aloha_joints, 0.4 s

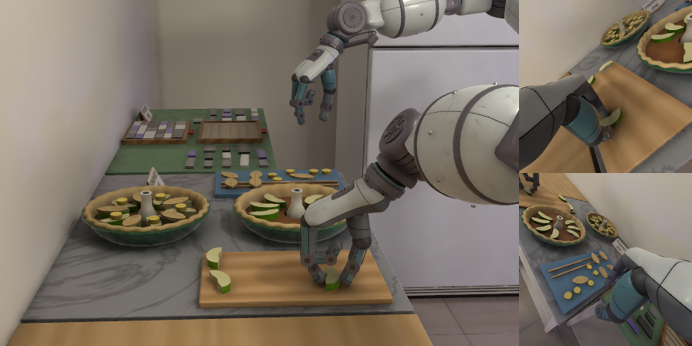R joints 60 108 -29 113 117 -46 -22, 595 -529 144, 0 0 -100, 87 49 0, 27, tips 21 25 153, 22 91 155, 9 55 93. L joints 141 51 -113 131 52 -64 80, 649 112 33, 0 1 -100, -98 20 0, 10, tips 21 -37 153, 23 -79 155, 9 -54 92. Torso joints 292. Camera 825 1078 513, -6 -95 -30, -100 6 0
[2.453, 0.895, -1.977, 2.284, 0.908, -1.124, 1.389, 0.08, 0.021, -0.037, 0.153, 0.023, -0.079, 0.155, 0.009, -0.054, 0.092, 1.045, 1.880, -0.503, 1.966, 2.042, -0.800, -0.385, 0.23, 0.021, 0.025, 0.153, 0.022, 0.091, 0.155, 0.009, 0.055, 0.093, 0.292]

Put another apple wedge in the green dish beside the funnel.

[2.459, 0.896, -1.973, 2.285, 0.921, -1.127, 1.382, 0.00, 0.021, -0.039, 0.153, 0.023, -0.074, 0.154, 0.009, -0.055, 0.092, 1.046, 1.880, -0.503, 1.966, 2.042, -0.800, -0.385, 0.23, 0.021, 0.025, 0.153, 0.022, 0.091, 0.155, 0.009, 0.055, 0.093, 0.292]
